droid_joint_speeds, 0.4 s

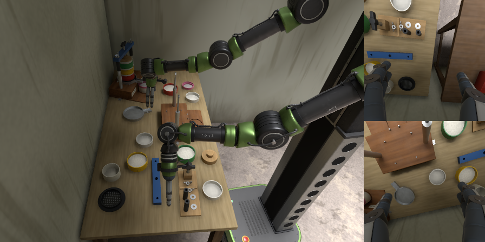R joints 15 45 35 -40 -83 -83, 665 -447 295, 0 0 -100, 27 96 0, 126, tips 0 -75 146, 12 74 147, -12 74 147. L joints -16 36 50 -39 -93 -80, 661 127 292, 0 0 -100, 12 99 0, 126, tips 0 75 145, 12 -74 147, -12 -74 147. Torso joints 816. Base. Camera 759 656 1135, -18 -71 -68, -98 19 6

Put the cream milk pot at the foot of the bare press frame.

[0.00, 0.01, -0.02, 0.00, 0.00, 0.01, 0.00, 0.000, 0.000, 0.000, 0.000, 0.000, 0.000, 0.000, 0.000, 0.000, -0.02, -0.01, 0.04, -0.01, 0.07, -0.13, 0.00, 0.000, 0.000, 0.000, 0.000, 0.000, 0.000, 0.000, 0.000, 0.000, 0.000, 0.000, 0.000, 0.000]
